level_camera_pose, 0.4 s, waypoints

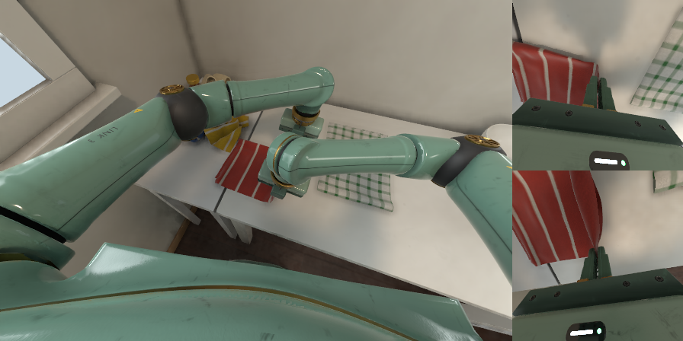R 63 447 199, -1 99 17, 93 7 -36, 4. L 122 447 352, -4 100 -2, 93 3 -37, 5. Base. Head 8 60. Camera 523, 0 87 50, 100 0 0
R516612300499599517593507464004 L531612338496600498593503463005 B500500500 E500500

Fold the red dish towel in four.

R507608303504599515593502463006 L522608341506600495593493463001 E501500
